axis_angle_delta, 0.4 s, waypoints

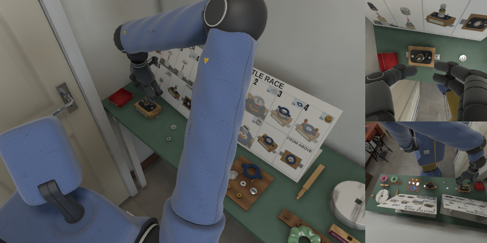R 638 194 129, 12 9 -99, -33 -94 -12, 34, tips 0 -30 160, 15 26 160, -15 26 160. Base. Camera -47 -351 930, 57 32 -76, 42 -90 -6

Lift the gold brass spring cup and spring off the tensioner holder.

position: 1.4 2.1 -0.8; rotation: -0.61 0.79 0.02 5.6; gripper: 3.3; thumb: 0.0 0.2 -0.1; index: 0.0 0.0 0.0; middle: 0.0 0.1 0.0
base: 0.0 0.0 0.0
